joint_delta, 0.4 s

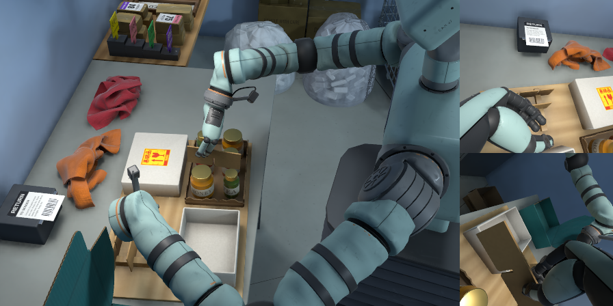R joints 65 22 -44 96 93 -85 -15, 476 78 191, 34 10 -94, -23 97 2, 0, tips 13 32 104, 17 44 105, 3 44 105. L joints 41 66 -27 95 113 -81 98, 524 261 175, -16 -81 -56, -73 -29 62, 15, tips 13 -26 105, 18 -53 105, 4 -53 106. Torso joints 261. Base. Camera 128 831 1037, 25 -65 -72, -94 -35 -1

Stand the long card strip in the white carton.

R507497495459544486457500t500509497i500494498m500498499 L532456456470275519388501t500500500i500500500m500500500 B500500500
